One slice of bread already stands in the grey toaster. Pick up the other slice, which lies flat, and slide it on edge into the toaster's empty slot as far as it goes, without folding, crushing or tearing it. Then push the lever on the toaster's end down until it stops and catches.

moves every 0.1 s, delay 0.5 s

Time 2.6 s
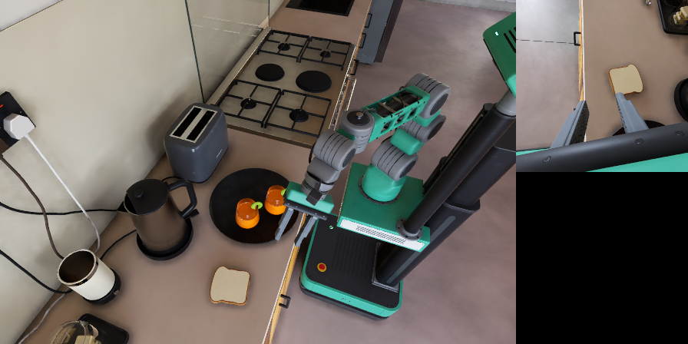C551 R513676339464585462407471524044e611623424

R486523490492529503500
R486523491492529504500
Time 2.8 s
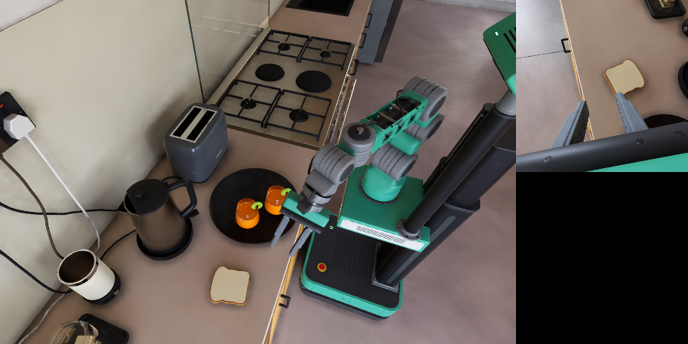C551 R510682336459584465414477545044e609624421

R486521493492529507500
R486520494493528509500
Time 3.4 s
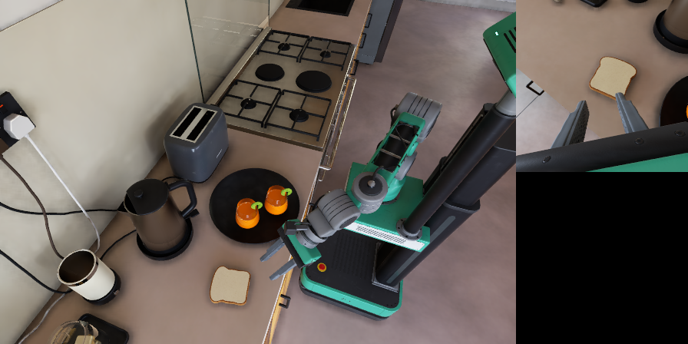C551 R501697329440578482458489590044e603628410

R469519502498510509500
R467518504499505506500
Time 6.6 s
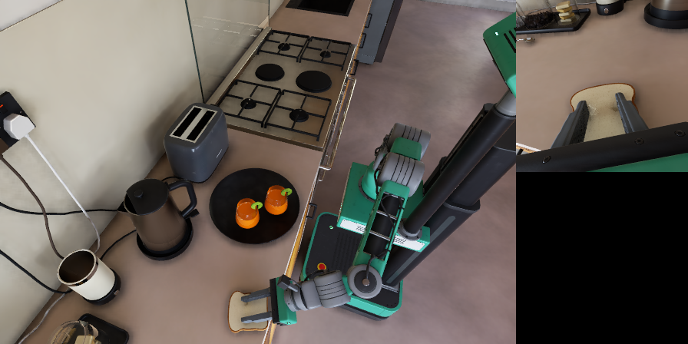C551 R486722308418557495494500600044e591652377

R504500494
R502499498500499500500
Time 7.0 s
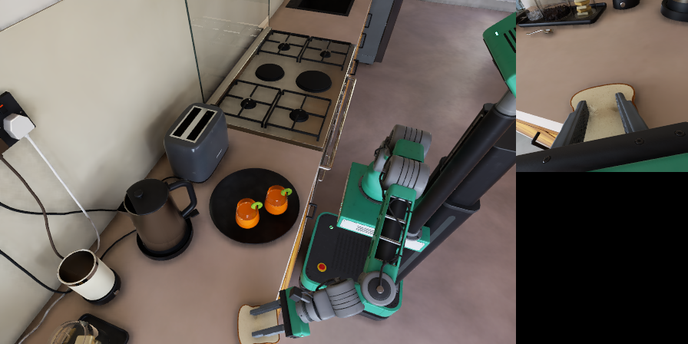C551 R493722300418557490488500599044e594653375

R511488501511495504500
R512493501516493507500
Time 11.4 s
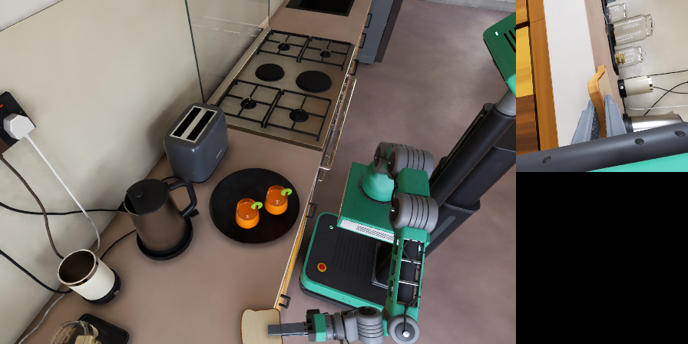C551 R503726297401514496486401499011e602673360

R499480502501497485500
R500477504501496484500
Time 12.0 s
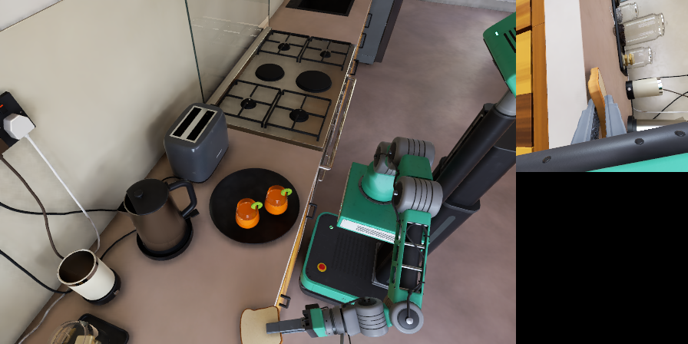C551 R502720297405530493470405498011e601659366

R502482509501496489500
R501491505
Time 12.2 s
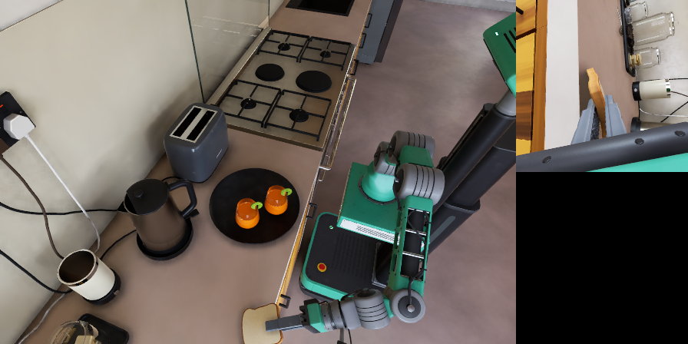C551 R502715297409540491460408496011e600651371

hold
hold
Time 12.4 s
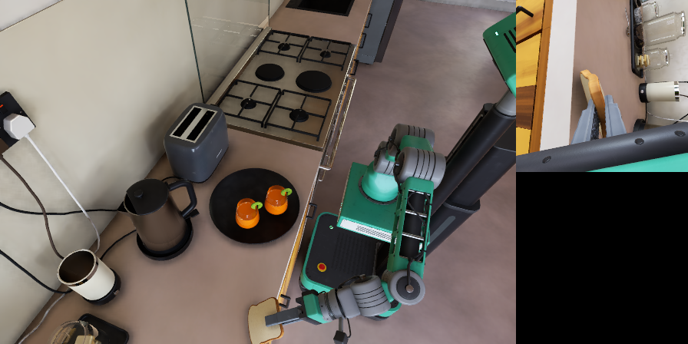C551 R503709300415551488450414493011e600643378

hold
hold
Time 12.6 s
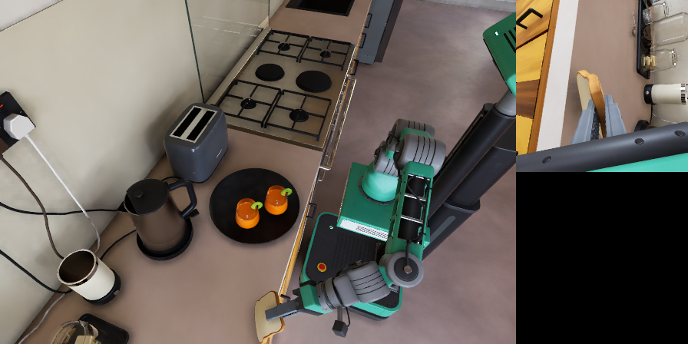C551 R503704302421559486442419490011e600638384

hold
hold
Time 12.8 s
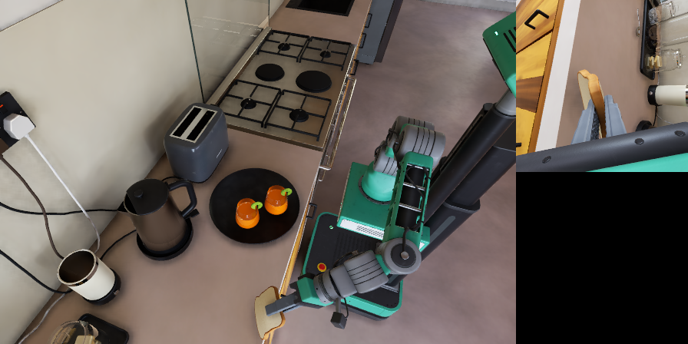C551 R503702303424563485438422488011e599636386

hold
hold
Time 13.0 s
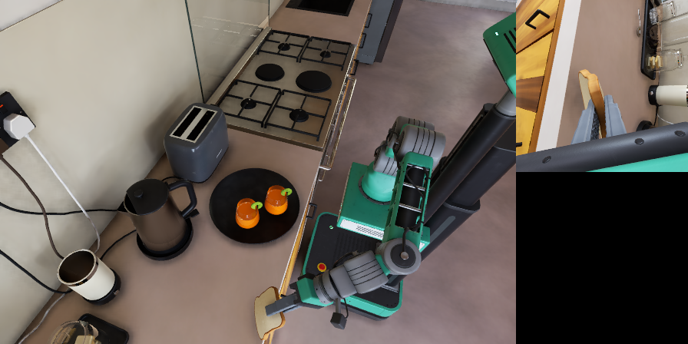C551 R503702303424563485438422488011e599636386

hold
hold
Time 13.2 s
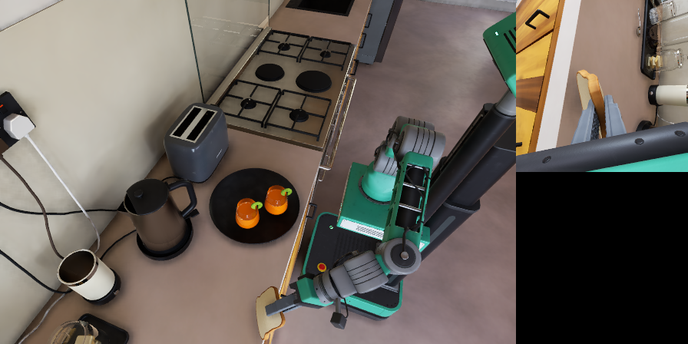C551 R503702303424563485438422488011e599636386

R500499500
R500495500e500498500
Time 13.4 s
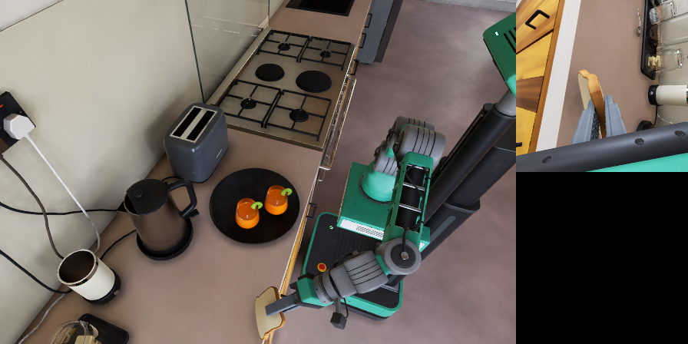C551 R503702303424563485438422488011e599636386

R500489500e500491500
R500482500e500485500
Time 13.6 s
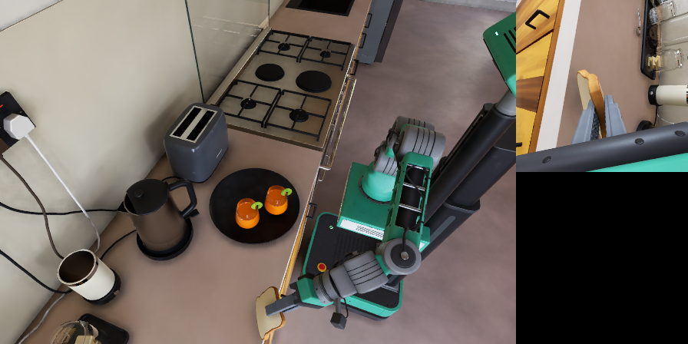C551 R503702303424563485438422488011e599636386

R500477500e500482500
R500480500e500483500
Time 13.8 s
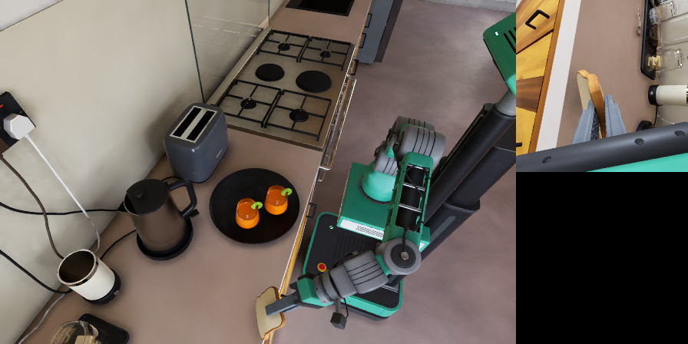C551 R503702303424563485438422488011e599636386

R500483500e500483500
R500484501e500483500
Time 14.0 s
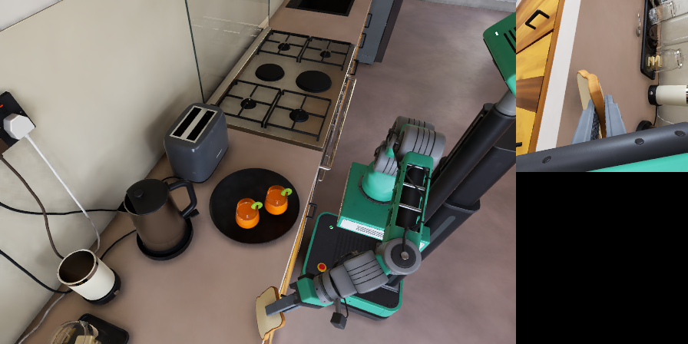C551 R503701303424563485438422488011e599636386

R500483501e500483500
R500483500e500484500
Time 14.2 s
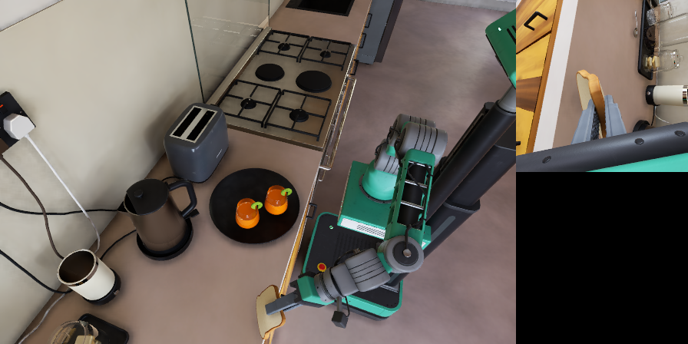C551 R503697303424563485438422488011e599632386

R500484500e500484499
R501484500e500484499
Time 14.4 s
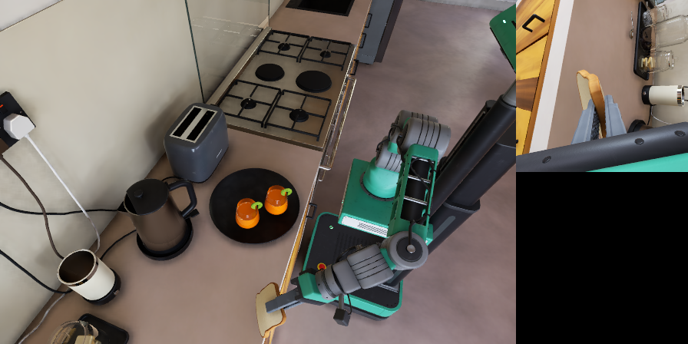C551 R503693303424563485438422488011e600629386

R501484500e500484500
R500484500e500484500
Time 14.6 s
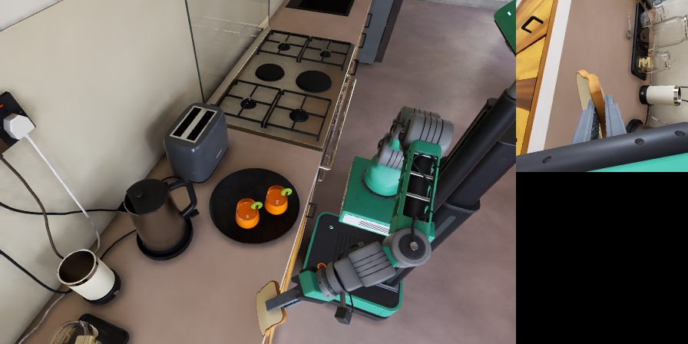C551 R503689303424563485438422488011e600625387

R500484501e500484500
R500483501e500484500
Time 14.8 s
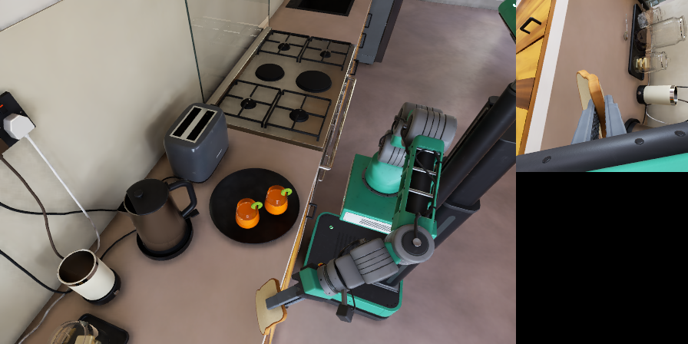C551 R503686303424563485438422488011e600622387

R500484500e500485500
R500485500e500485499
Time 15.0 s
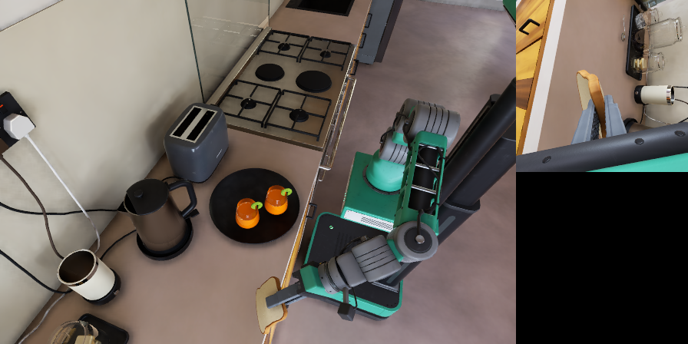C551 R503683303424563485438422488011e600618386

R500486500e500485499
R500488500e500485499
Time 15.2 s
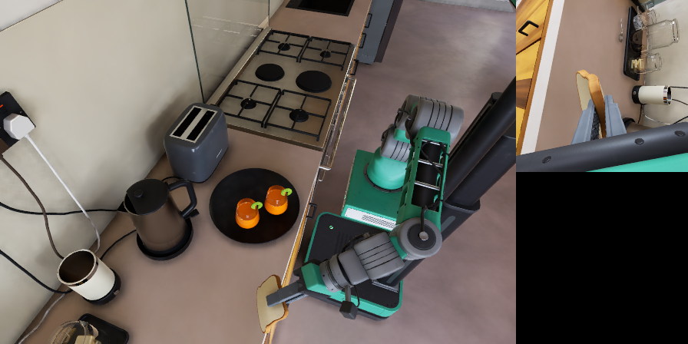C551 R503679303424563485438422488011e600615386

R500493500e499488499
hold
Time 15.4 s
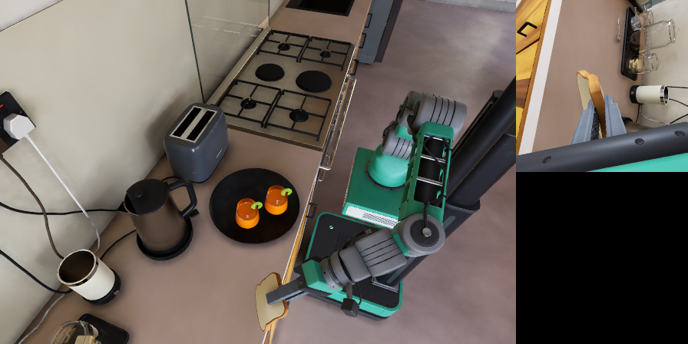C551 R503676303424563485438422488011e600611387

hold
hold
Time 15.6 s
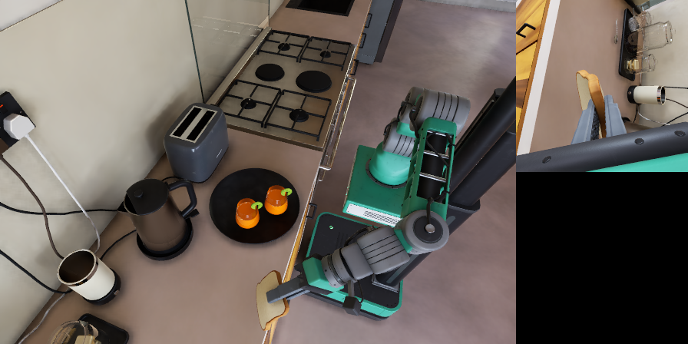C551 R503673303424563485438422488011e600608387

hold
hold
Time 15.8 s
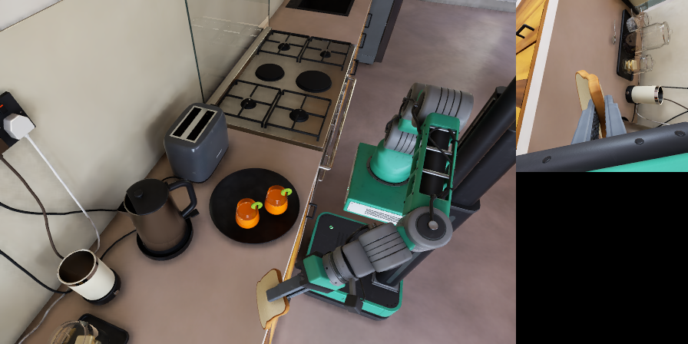C551 R503670303424563485438422488011e600605386

R496496512
R491492524501499500500
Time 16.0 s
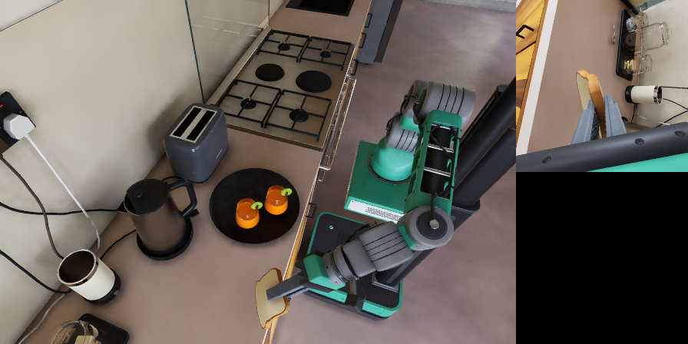C551 R503669303424563485438422488011e599604386

R487487535
R485486541500499499500
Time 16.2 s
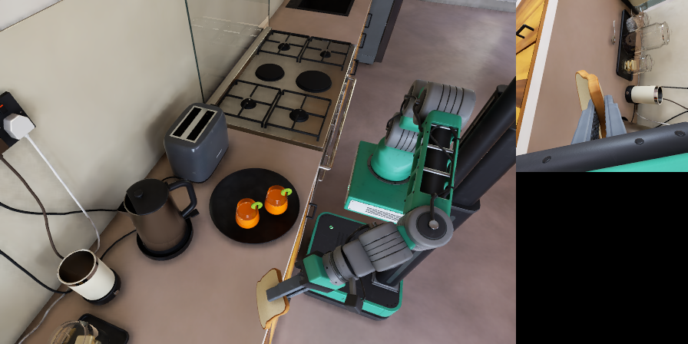C551 R503670303424563485438422488011e599604386

R483485547
R481483553500499499500
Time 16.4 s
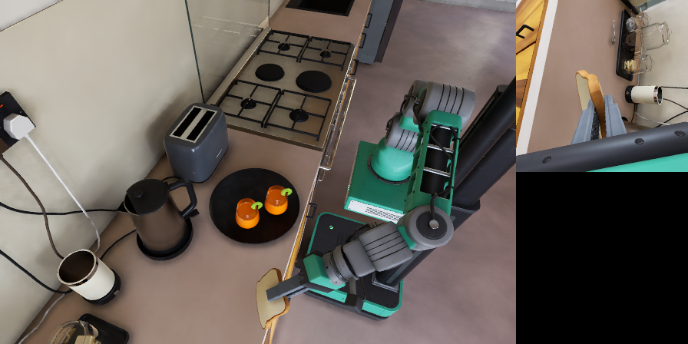C551 R503670303424563485438422488011e599604386

R480481557501499498500
R479481558501499498500
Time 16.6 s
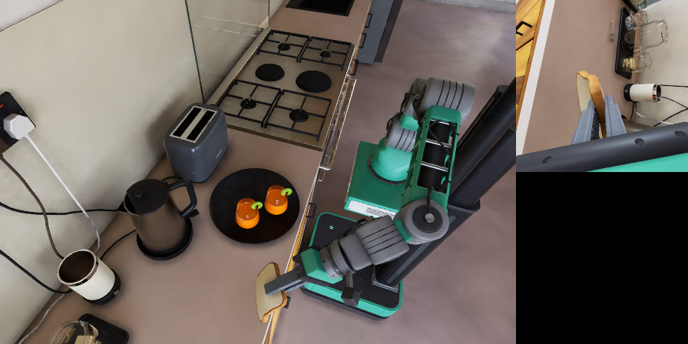C551 R501668308424563485438422488011e600601390

R478481558
R479481558500499499500
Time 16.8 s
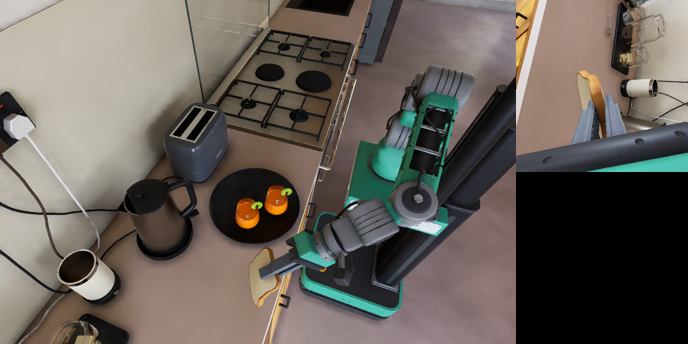C551 R498665316424563484438422487011e600598396

R479481559500499499500
R478482559500500498500
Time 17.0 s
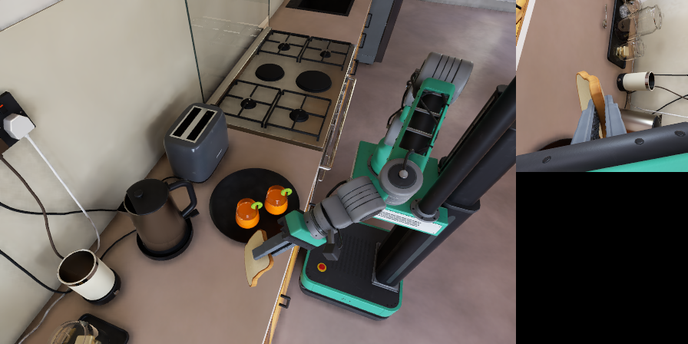C551 R494662327424563484438423487011e601595404

R478485559500501497500
R476487559500502497500
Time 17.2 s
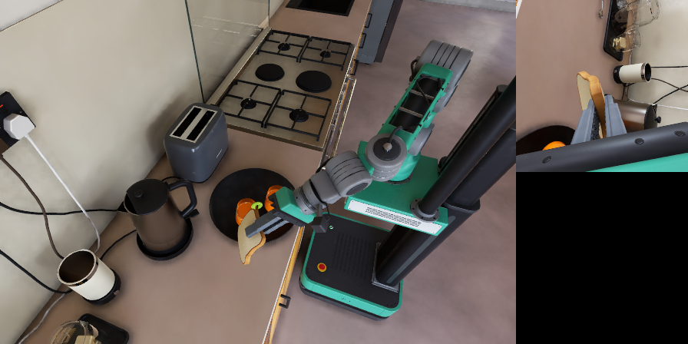C551 R490658339425565483437424486011e603592412

R475489560500504496500
R474492560500506494500
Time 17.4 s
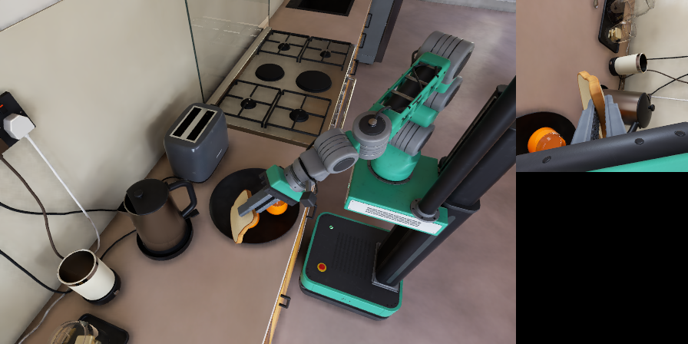C551 R485654351426565483437424485011e606590418

R473496559500508493500
R472498559500510493500
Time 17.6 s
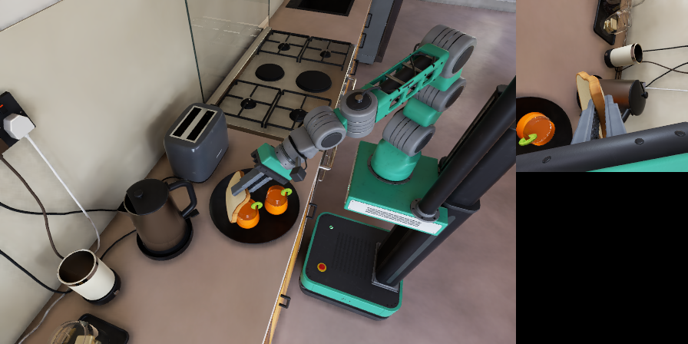C551 R480650363427566482436425485011e608589422

R472501559499512492500
R471503559499513490500
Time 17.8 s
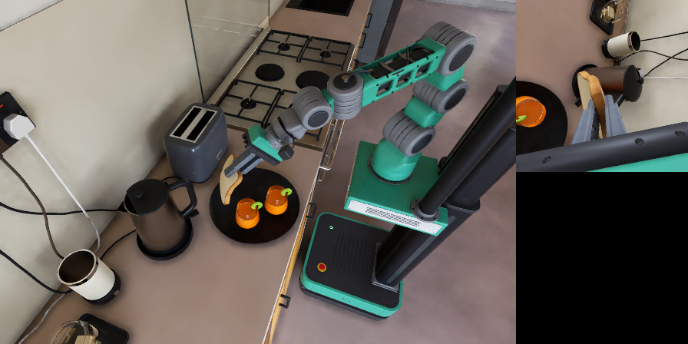C551 R475648376428567483434426486011e608589424

R470507559499515489500
R470508557499516489500
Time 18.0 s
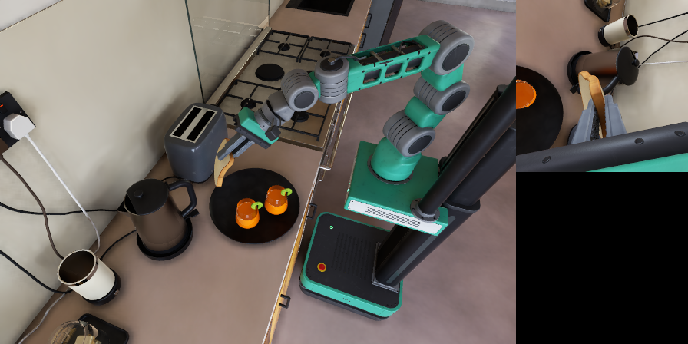C551 R470646389430570486430429488011e606589425

R473508553499515490500
R476507548499513491500
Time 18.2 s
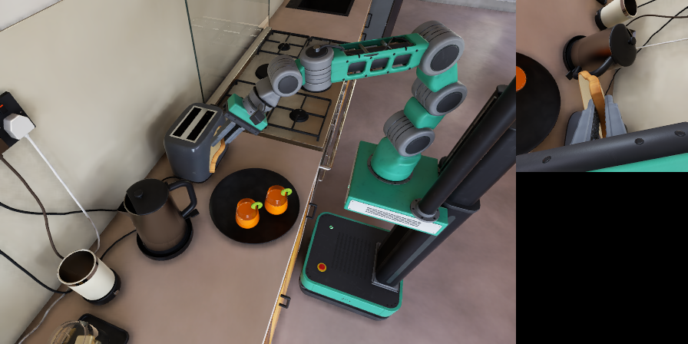C551 R464646401434574490426433493011e600589425

R479506541500512492500
R481505535500510493500
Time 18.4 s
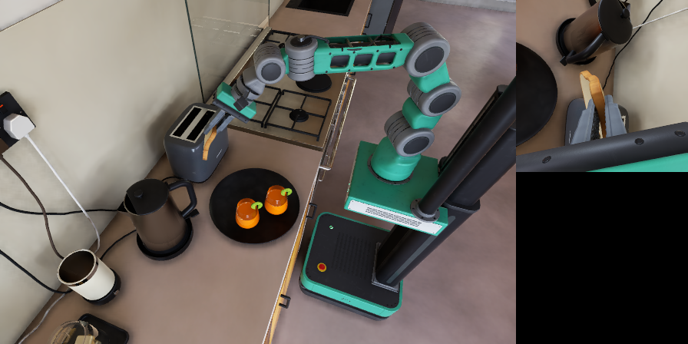C551 R458646413439579495421439501011e592591425

R485504527500508495500
R489503521500506496500
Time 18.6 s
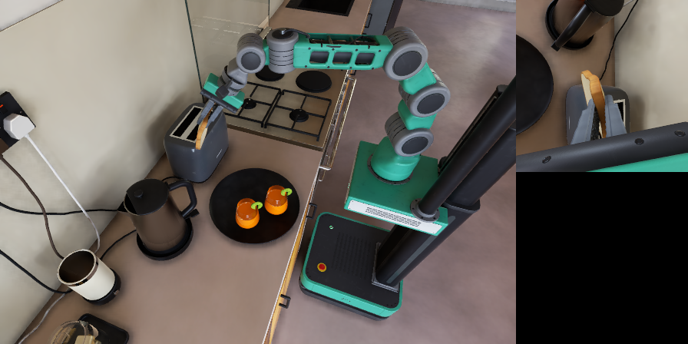C551 R451648425445584501417446511011e581595427

R494502511500504498500
hold
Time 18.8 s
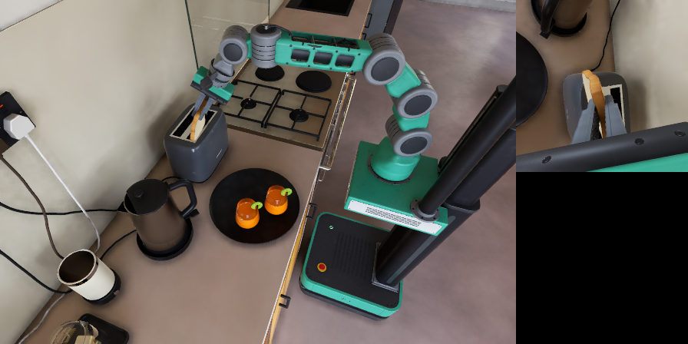C551 R446649436452588505414452519011e571600429

hold
hold
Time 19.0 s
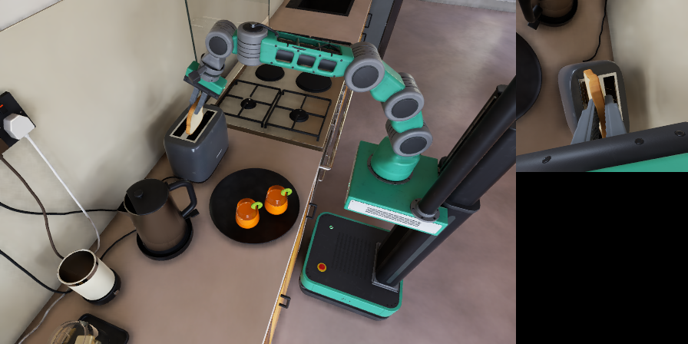C551 R442650443458590508414457526011e562607430

hold
hold
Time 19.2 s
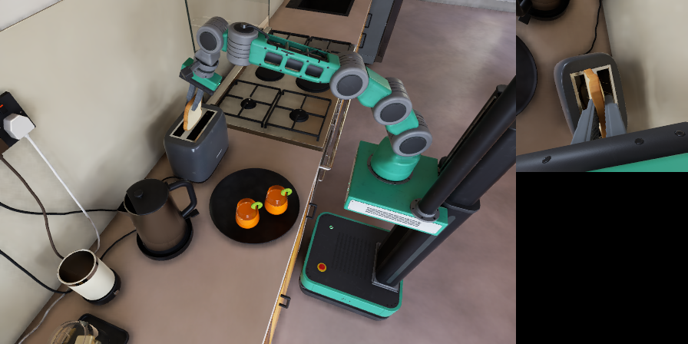C551 R440651448461592510413460530011e554614431

hold
hold
